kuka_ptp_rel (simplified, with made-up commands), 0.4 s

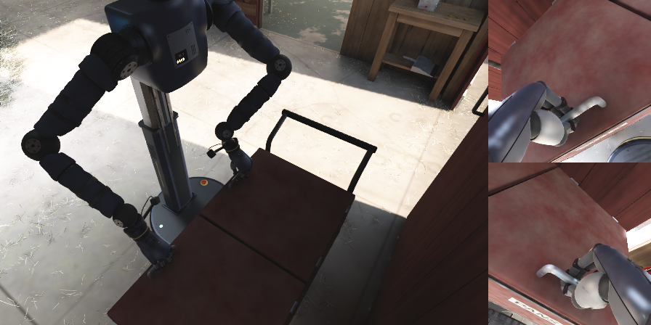R joints -29 56 -8 94 -143 21 -160, 356 -459 846, 0 0 -100, 100 1 0, 0, tips 16 43 123, 20 50 124, 7 46 123, -12 44 120, -29 55 110. L joints 63 4 -127 95 -153 71 -58, 353 -30 847, -17 0 -99, -99 1 17, 0, tips 14 -45 122, 21 -50 125, 4 -48 122, -12 -46 119, -28 -55 109. Torso joints 891. Camera 839 -697 1858, -38 55 -74, 82 57 0

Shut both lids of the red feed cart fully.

R: PTP_REL {A1 2.33, A2 -0.16, A3 -3.28, A4 -2.47, A5 -1.00, A6 -1.69, A7 1.06}
L: PTP_REL {A1 -1.36, A2 -0.40, A3 -0.62, A4 -2.03, A5 -0.88, A6 -1.09, A7 0.17}
L: SET_middle({middle_x -0.4, middle_y 0.9, middle_z 0.2})
SET_torso({t1 -1.0})
